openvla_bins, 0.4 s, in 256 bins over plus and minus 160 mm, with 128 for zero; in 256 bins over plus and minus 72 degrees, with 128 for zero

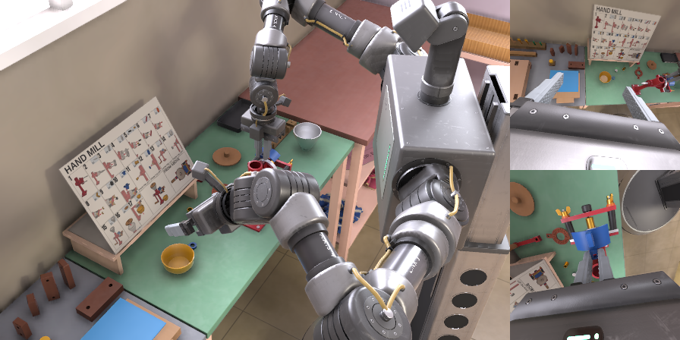R 21 -45 1592, 0 75 66, 86 34 -39, 12. L -114 83 1115, -55 16 82, 68 -47 56, 110. Base. Camera 1908, 0 -76 -65

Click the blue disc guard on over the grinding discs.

128 134 132 128 128 128 0 128 128 128 128 128 128 255 128 128 128
